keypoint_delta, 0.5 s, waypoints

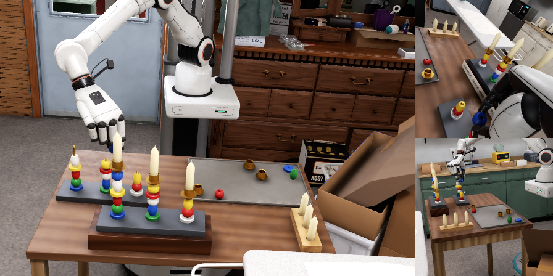R -225 696 1282, 13 99 9, 64 -1 -77, 12, tips 22 42 176, 23 87 178, 10 64 89, -14 60 79, -31 60 72. Camera 874, 4 45 89, 100 -8 0

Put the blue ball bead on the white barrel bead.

R387474482509500490492501507t501511497i501489497m500500500r500500500l501500500
